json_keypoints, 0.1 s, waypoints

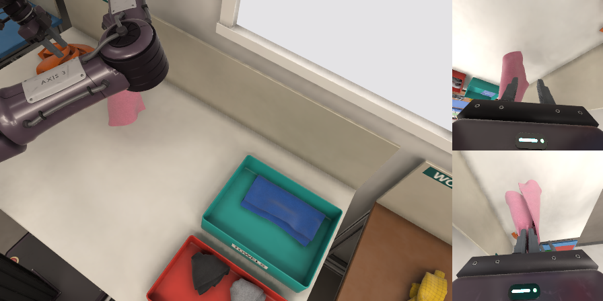R 556 -76 1244, 3 34 -94, -100 9 0, 4. L 500 150 1133, 28 -41 -87, 82 57 0, 40. Base. Camera 37 -680 1872, 51 21 -83, 54 -84 12
{"right": {"points": [552.8, -117.4, 1356.3, 568.0, -77.6, 1243.5, 544.0, -75.4, 1243.6]}, "left": {"points": [466.1, 199.1, 1236.6, 524.8, 167.1, 1132.5, 475.2, 132.6, 1132.6]}, "base": [0.0, 0.0, 0.000]}

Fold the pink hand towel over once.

{"right": {"points": [552.2, -117.2, 1355.7, 568.2, -77.4, 1242.9, 542.5, -75.0, 1243.0]}, "left": {"points": [466.2, 199.1, 1235.9, 524.8, 167.1, 1131.7, 475.3, 132.7, 1131.9]}, "base": [-0.6, 0.1, 0.000]}
